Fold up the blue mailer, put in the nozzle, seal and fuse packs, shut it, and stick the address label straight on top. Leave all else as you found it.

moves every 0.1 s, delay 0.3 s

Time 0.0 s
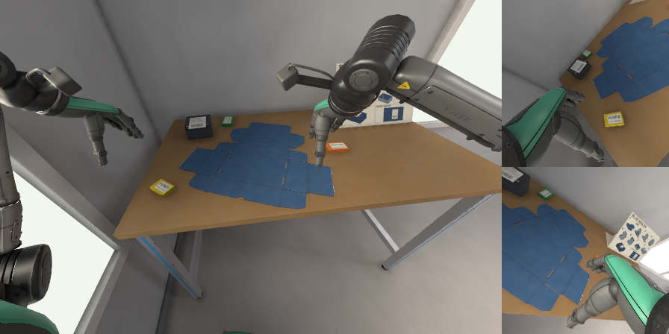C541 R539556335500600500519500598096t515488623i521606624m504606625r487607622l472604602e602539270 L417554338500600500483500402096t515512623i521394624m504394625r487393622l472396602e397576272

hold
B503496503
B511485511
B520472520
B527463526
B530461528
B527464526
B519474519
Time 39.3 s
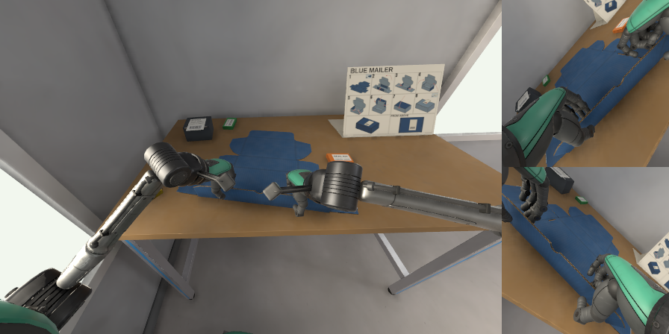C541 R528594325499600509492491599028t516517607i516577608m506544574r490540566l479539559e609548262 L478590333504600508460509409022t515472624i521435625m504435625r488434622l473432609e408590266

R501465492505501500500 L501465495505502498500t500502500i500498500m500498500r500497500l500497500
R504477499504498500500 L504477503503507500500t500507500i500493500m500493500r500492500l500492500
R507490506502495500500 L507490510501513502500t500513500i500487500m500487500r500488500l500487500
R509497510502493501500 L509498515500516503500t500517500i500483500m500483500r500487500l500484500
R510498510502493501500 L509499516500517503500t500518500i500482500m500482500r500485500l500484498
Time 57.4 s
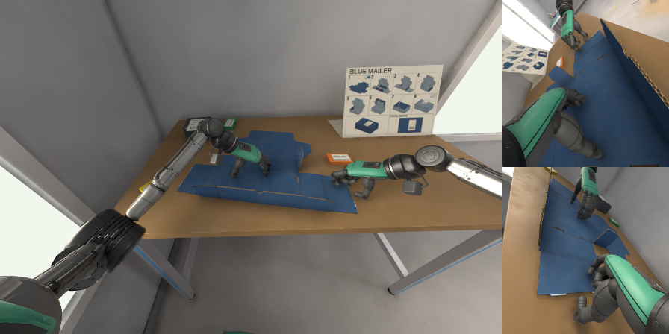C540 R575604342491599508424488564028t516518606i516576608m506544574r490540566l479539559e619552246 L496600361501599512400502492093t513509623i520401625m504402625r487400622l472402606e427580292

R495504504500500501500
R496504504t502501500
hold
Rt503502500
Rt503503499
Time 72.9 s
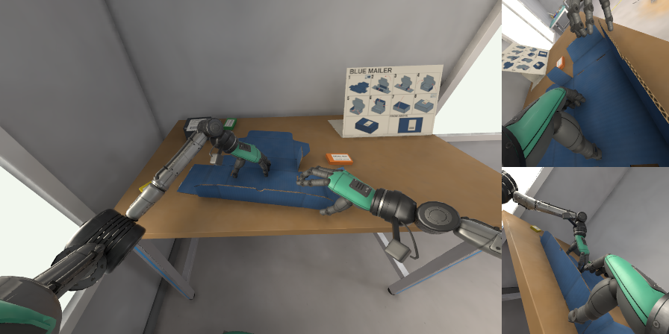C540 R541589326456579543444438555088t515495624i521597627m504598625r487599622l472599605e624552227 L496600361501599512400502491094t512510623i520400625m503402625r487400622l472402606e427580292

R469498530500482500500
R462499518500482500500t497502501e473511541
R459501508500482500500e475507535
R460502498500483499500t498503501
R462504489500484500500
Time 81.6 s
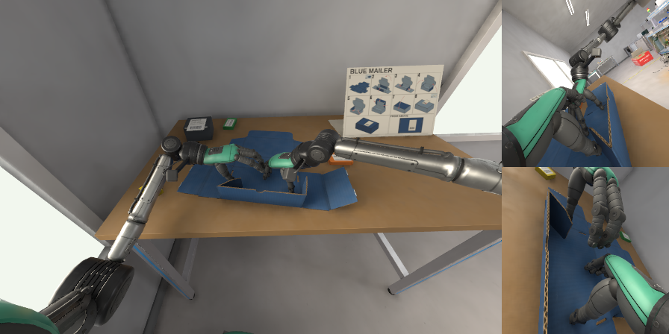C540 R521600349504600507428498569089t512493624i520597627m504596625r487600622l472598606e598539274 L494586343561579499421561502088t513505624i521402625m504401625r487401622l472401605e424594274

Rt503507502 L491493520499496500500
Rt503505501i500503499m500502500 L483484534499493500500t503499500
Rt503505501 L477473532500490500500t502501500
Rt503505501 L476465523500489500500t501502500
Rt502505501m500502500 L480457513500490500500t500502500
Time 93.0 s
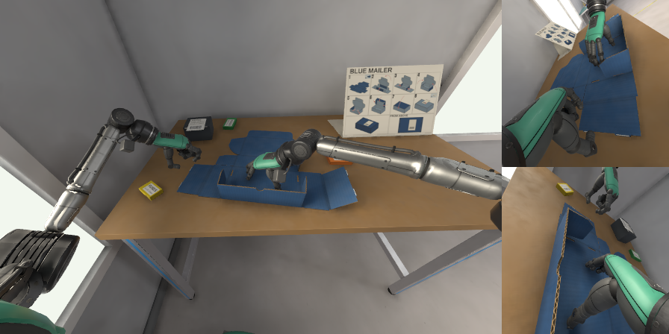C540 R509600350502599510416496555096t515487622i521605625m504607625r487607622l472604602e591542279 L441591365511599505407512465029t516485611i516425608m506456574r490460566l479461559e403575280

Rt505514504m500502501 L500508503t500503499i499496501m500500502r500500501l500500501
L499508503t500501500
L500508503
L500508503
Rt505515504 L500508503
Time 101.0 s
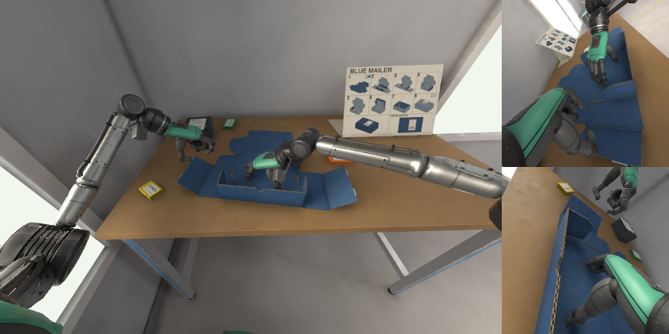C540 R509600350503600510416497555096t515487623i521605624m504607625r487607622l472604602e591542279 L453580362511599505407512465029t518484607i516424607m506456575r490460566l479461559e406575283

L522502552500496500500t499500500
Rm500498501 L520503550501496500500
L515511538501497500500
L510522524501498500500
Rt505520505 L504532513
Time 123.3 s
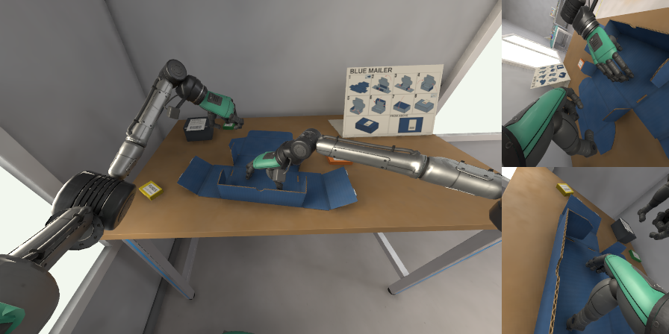C540 R509600350502599510416496554096t515485621i521605624m504606626r487607622l472604602e591542279 L477567384506591542401501513031t516484610i515421613m506456575r490460566l479461559e426561302

Lt499506500i500497500
Lt499503500
hold
hold
hold
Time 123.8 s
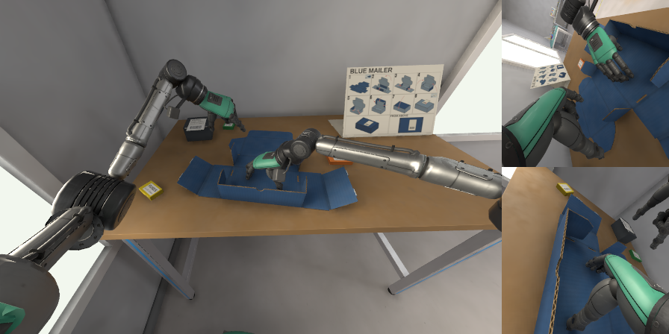C540 R509600350502600510416497554096t515485621i521605624m504606625r487607622l472604602e591542279 L477567384506591542401501513069t517511623i515396624m506456575r490460566l479461559e426561302

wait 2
Rt504507501
L501503504t500492502i500505502
L503506505t500486502i500510502
Rt504507502 L505509506t500486501i500511501
L505510506i500512500
Rt504508502 L505510506i500511500
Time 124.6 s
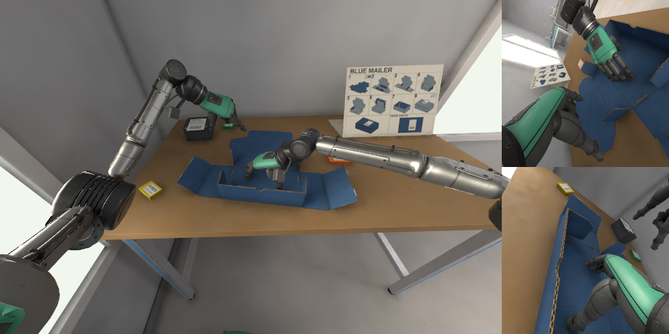C540 R509600350502599510416497554096t515485621i521605624m504607625r487607622l472604602e591542279 L477567384506591542401501513070t515511623i515395624m506456575r490460566l479461559e426561302

L506510506i500512500
L506510507t500499498i500512500
L506510507t500493500i500511500
L505509507t500488500i500510500
L505510506t500489500i500505500
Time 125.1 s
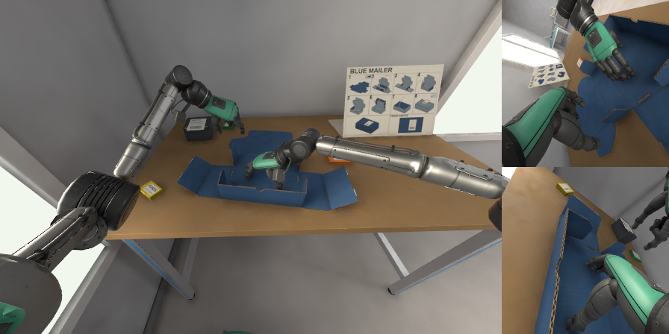C540 R509600350502600510416497554096t515485621i521605624m504606625r487607622l472604602e591542279 L479571386506591542401501513045t515496625i515414626m506456575r490460566l479461559e428562302

L505509506t500491500i500505500
Rt504509502 L505509505t500491500i500505500
L503508505t500490500i500505500
L501509503t500497500i500502500
L500508503t500495499i500508499m500500499
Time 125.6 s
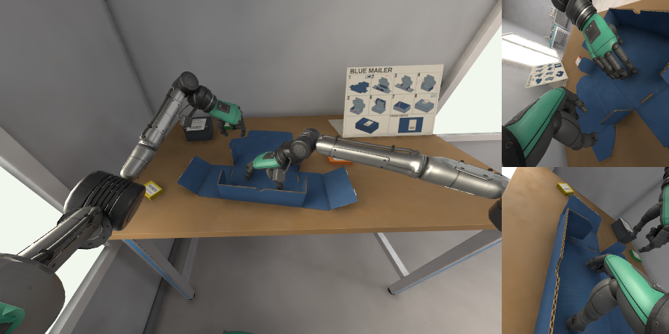C540 R509600350502600510416497554096t515485621i521605624m504607625r487607622l472604602e591542279 L482575388506591542401501513027t515484625i515427625m506456575r490460566l479461559e431562302

L500508503t500499500i500502500m500500499
L500508503t500497499i500503499
L500508502t501488497i502510497m500500498r500500498l500500499
L500508503t500499500i499500500m500500501r500500501l501500500
L500508503t500494499i500506499m500500499r500500499l500500499
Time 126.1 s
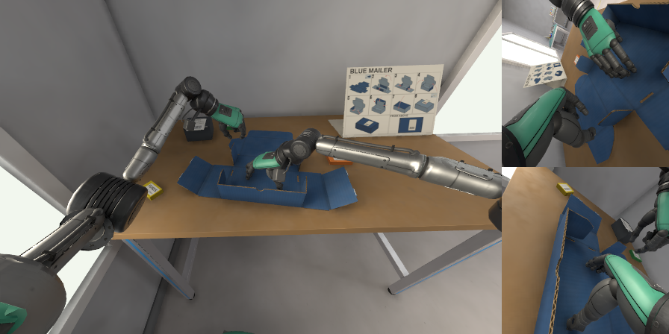C540 R509600350502600510416497554096t515485621i521605624m504607625r487607622l472604602e591542279 L483578388506591542401501513015t515475624i515435625m506456574r490460566l479461559e431563302

L501508503t499504502i499494502m500500502r500500501l500500501
L501508502
L500508502
L500508503
Rm501492501 L500508503
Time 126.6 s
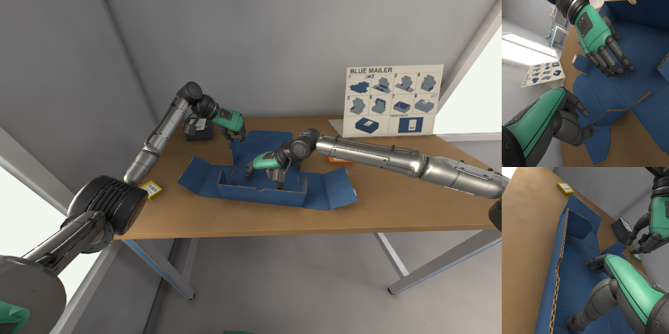C540 R509600350502600510416497554096t515485621i521605624m504607625r487607622l472604602e591542279 L483581388506591542401501513007t515470623i516439624m506456573r490460565l479461559e431565301

L501508503
L500508502
Rt504510503 L500508502
Rm501492502 L500507503
L500507503
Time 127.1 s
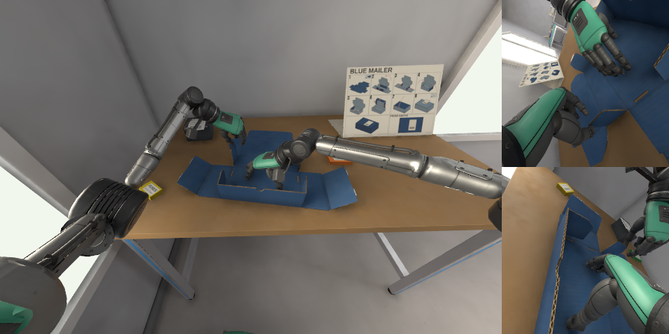C540 R509600350503600509416497554096t515485621i521605624m504607625r487607622l472604602e591542279 L483584388506591542401501513012t515473625i515435626m506456575r490460566l478461560e431566301

Rm501492503 L501507502
L501505502
hold
hold
Rt504509502
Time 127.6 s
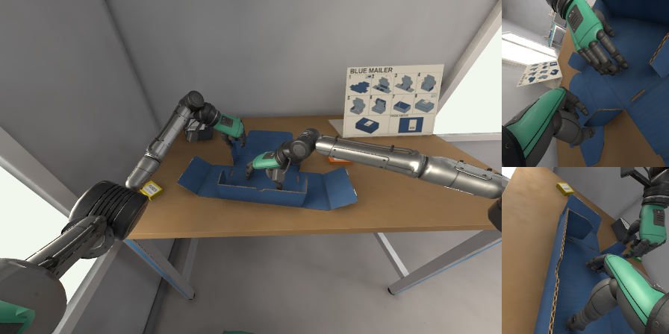C541 R509600350502600510416497555096t515485621i521605624m504606625r487607622l472604602e591542279 L483587388506591542401501513012t515473625i515435626m506456575r490460566l478461560e431567300

Rm501493502
hold
Rt504508502
Rt504507501
Lt500498500i499501500
Lt500493500i500505500
Rt504507501
Lt500494500i501506500
Lt500494500i501506500
Lt500494500i500506500
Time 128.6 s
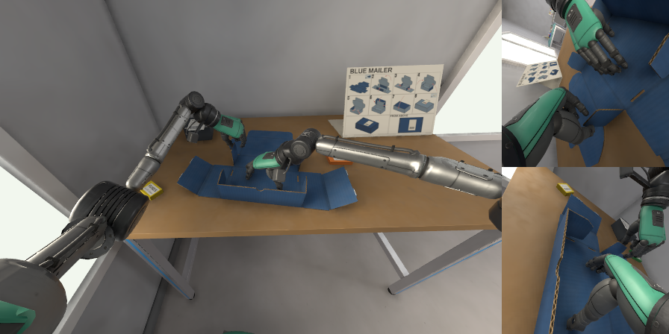C540 R509600350502599510416497554096t515485621i521605624m504607625r487607622l472604602e591542279 L483587388506591542401501513008t515469625i515437626m506456575r490460566l478461560e431567300

Rt504507502m501492501 Lt500494500i500506500
Lt500494500i501506500
Lt501495499i501505499m500500499
Rt504508502 Lt501490496i502510496m500500498r500500498l501500498
Lt502484493i503515493m500500497r500500497
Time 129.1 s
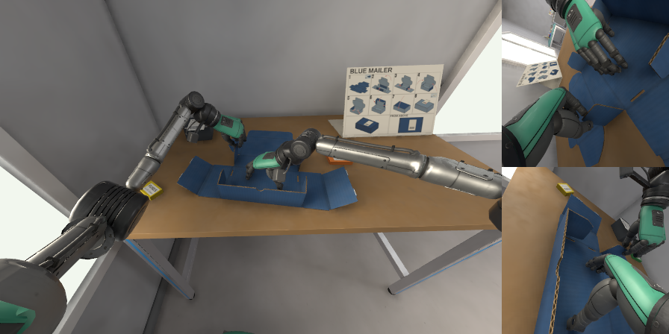C540 R509600350502599510416497554096t515485621i521605624m504607625r487607622l472604602e591542279 L483587388506591542401501513000t515461625i516445626m506456575r490460566l478461560e431567300

Rt504509502 Lt502481492m500500497l501500497
Lm500500497r500500497l501500497
Rm501492502 Lt501484494i501514494m500500497r500500497
Li500516493m500500497r500500497l500500498
Li501516493m500500497r500500497l500500498
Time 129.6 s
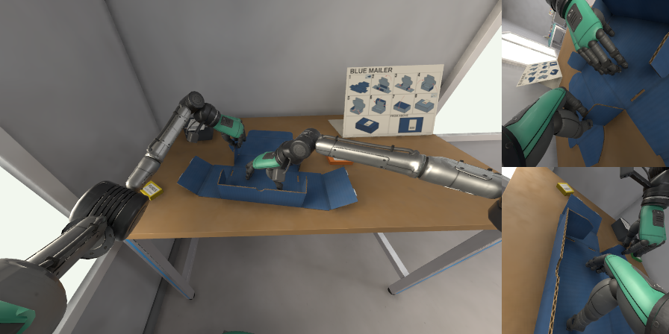C541 R509600350503600509416497554096t515485621i521605624m504606625r487607622l472604602e591542279 L483587388506591542401501513000t516459624i518447626m506456571r490460563l479461557e431567300

hold
Lt503485495m500500497r500499497l500499498
Rt504509503m501492503
L499499498501500499500
L498495490502500499500t502485494m500499497r499499499l500499498
Rt504510503 L497493484503500499500
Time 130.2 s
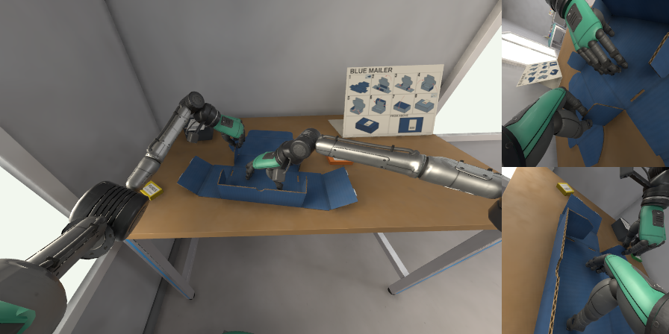C541 R509600350503600509416497554096t515485621i521605624m504607625r487607622l472604602e591542279 L483587388506591542401501513000t515459624i518447626m506456567r491460559l479460554e431567300

L497494481504500500500e480512487
L497497479504501500500r500499499l500499499e479512485
Rm501494502 L497499478503501499500
Rt504509502 L497501477503501499500
L497504478503500499500t505485494r500499499
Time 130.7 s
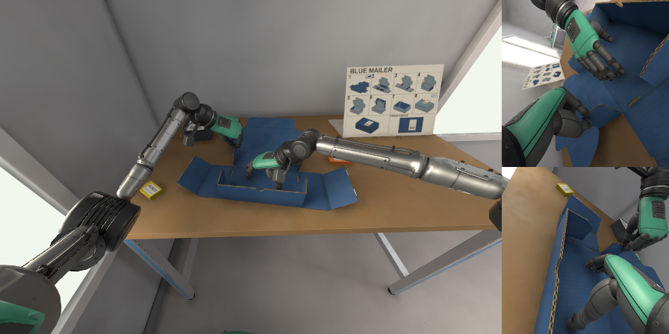C541 R509600350502599510416496554096t515484621i521605624m504605626r487607622l472604602e591542279 L482584383507588547401501512000t514459624i518446626m506455563r490459557l478459551e425572296

Rt504508501m501494501 L497507478503500499500
Rt504507501 L497510479503501499500
Rt504506501 L497513480503501500500t506486495
Rt504507501 L498515481502501500500
Rt504507502 L497517482502500500500
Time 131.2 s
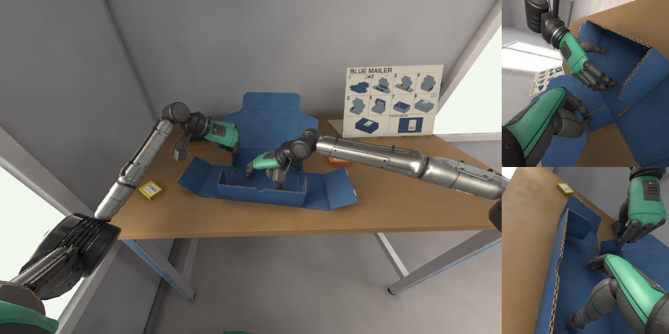C540 R509600350502599510416496554096t515486622i521605624m504607626r487607622l472604602e591542279 L480583372509583554401502512000t513458624i518446626m506455563r490457556l478458550e416578287

L498518483503500499500
Rt504508502m501493502 L498516488
L499510495501501500500
hold
hold
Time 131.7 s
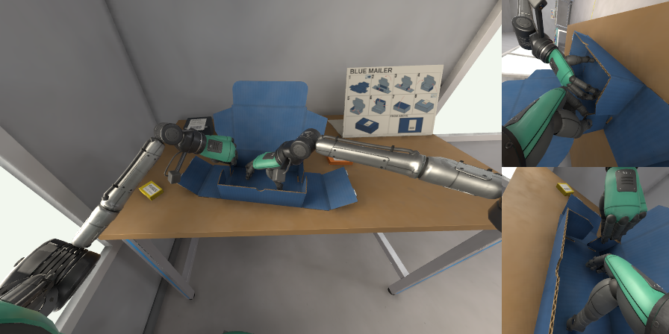C540 R509600350502600510416497555096t515485621i521605624m504606625r487607622l472604602e591542279 L478588362509579560401502513000t515459624i518446626m506455563r490457556l478458550e408584277

Rt504508502
Lt505485494
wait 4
L501505501
L501508501
L501509502t506486495
L501510502
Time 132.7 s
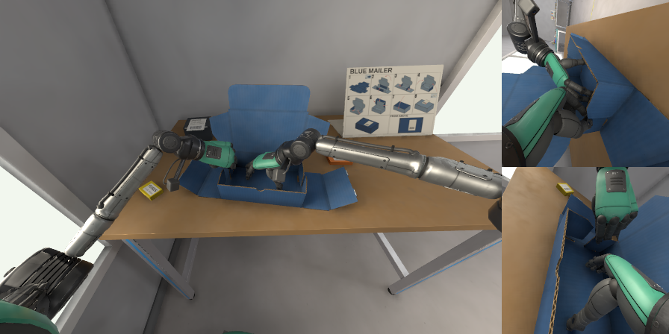C540 R509600350502600510416497554096t515485621i521605624m504606625r487607622l472604602e591542279 L478590360510578562401502513000t516459624i518446626m506455563r490457556l478458550e407585274

L501511502
L501512502
Rt504507502
L500512502
hold
